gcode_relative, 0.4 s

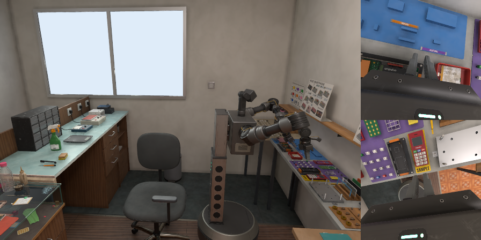R 476 -299 1013, 25 0 -97, 0 -100 0, 13. L 584 174 909, 62 -1 -78, -1 -100 0, 17. Base. Camera -318 -1877 1754, -7 96 -29, 100 7 0

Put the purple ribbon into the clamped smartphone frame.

T2 G91 G1 X35.4 Y-36.0 Z-11.6 A0.0 B-4.8 C-0.1 S75.4
